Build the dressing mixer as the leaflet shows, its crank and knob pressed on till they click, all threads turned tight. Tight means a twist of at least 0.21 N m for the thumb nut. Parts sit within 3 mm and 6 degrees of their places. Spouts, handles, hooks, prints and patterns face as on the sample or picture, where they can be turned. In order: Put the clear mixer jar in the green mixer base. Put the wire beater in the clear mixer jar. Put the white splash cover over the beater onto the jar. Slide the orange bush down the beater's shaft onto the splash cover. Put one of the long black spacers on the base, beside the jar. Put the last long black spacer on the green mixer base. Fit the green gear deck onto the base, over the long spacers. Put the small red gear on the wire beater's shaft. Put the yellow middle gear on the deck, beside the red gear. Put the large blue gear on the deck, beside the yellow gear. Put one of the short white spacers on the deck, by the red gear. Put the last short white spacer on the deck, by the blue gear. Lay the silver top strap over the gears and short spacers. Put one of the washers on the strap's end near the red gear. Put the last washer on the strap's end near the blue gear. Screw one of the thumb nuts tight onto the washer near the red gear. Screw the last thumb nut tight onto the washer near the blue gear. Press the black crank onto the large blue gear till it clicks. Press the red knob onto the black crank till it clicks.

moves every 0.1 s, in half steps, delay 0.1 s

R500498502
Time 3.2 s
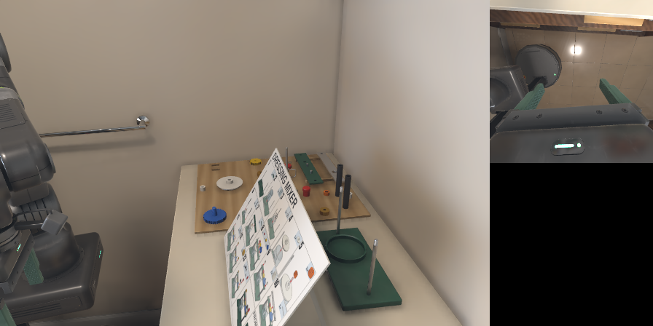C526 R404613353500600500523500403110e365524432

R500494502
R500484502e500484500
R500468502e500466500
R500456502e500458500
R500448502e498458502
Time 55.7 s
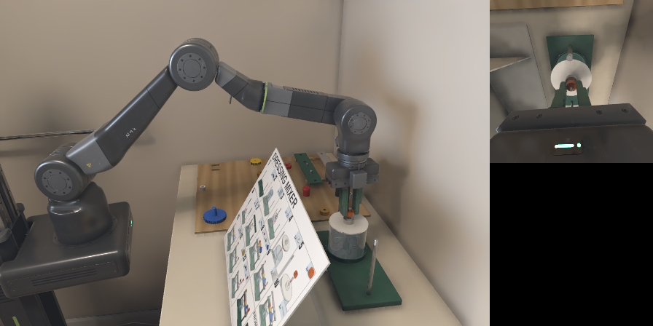C526 R553630431501600493599500514019e467540452

hold
hold
R498500500500500500511
hold
hold
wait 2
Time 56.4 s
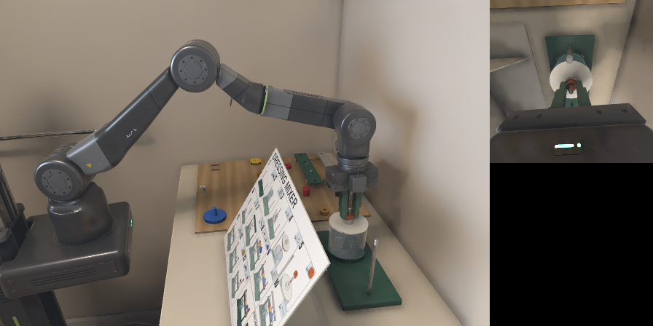C526 R554631431501600493599500514030e468540452

hold
R498496502
R498486502
R498474502
R498452502
R499432506
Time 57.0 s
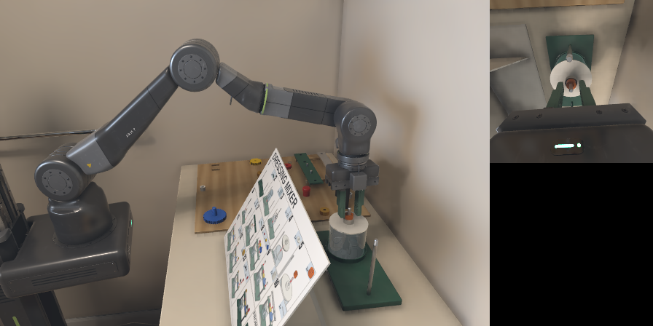C526 R554627431501600493599500514030e466538452

R502428523
R507438542502500500503
R515460568504500501500
R519486587504500501500
R522502597504500501500
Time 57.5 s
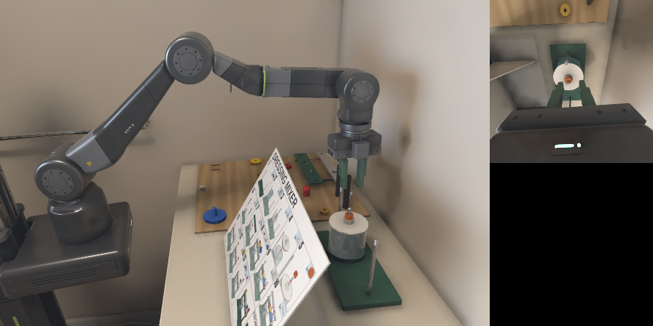C526 R556613440501600494599500514030e465537456

R521506599504500501500
R521508599504500501500
R521510599504500501500
R522516595504500501500
R519524587
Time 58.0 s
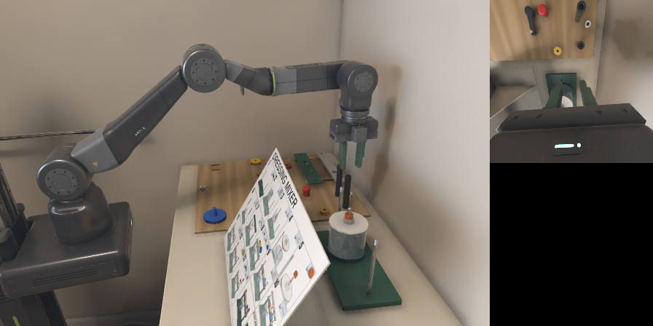C526 R562615467500600498599500514033e470546469

R513540563502500498500
R506550538
R501544516502500500500
R499528506
R498512500
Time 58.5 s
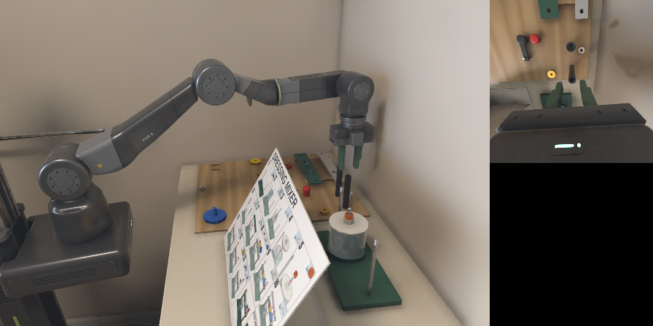C526 R566625482500600499599500514033e474556477

hold
hold
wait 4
R498500498
hold
hold
